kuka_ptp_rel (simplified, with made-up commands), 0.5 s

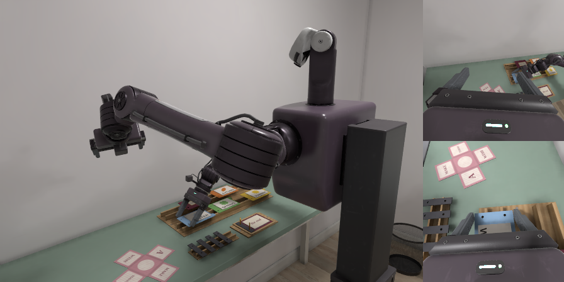R joints 58 3 -72 60 -54 -5 -141, 512 189 44, 0 67 -74, 100 0 0, 90. L joints 71 132 -55 120 -38 36 -82, 401 472 420, 78 -29 -56, -30 -95 8, 110. Torso joints 792. Base. Camera -410 780 648, 76 -61 -25, -63 -77 -3

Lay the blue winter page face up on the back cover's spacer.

R: PTP_REL {A1 -4.35, A2 13.09, A3 3.63, A4 24.45, A5 -7.00, A6 -9.05, A7 9.52}
R: GRIP(85.5)
